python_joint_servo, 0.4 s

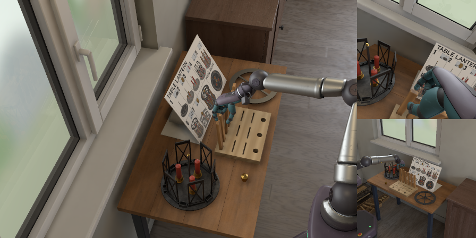R joints 85 59 71 84 -29 42 -19, 546 -300 220, 5 26 -96, 100 -3 4, 18, tips 15 23 124, 15 70 125, 6 44 74, -10 40 66, -21 39 60. Torso joints 594. Base. Camera 315 852 1631, 22 -60 -77, -96 -28 -5
arm.servo_j([1.486, 1.027, 1.234, 1.462, -0.506, 0.725, -0.328])
arm.gripper.move(0.018)
arm.move_thumb(0.015, 0.023, 0.124)
arm.move_index(0.015, 0.070, 0.125)
arm.move_middle(0.006, 0.044, 0.074)
arm.move_ring(-0.010, 0.040, 0.066)
arm.move_little(-0.021, 0.039, 0.060)
torso.move(0.594)
base.move(0.000, 0.000, 0.000)

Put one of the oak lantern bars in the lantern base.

arm.servo_j([1.484, 1.023, 1.218, 1.472, -0.508, 0.699, -0.307])
arm.move_thumb(0.015, 0.024, 0.125)
arm.move_middle(0.006, 0.044, 0.075)
arm.move_little(-0.020, 0.039, 0.060)
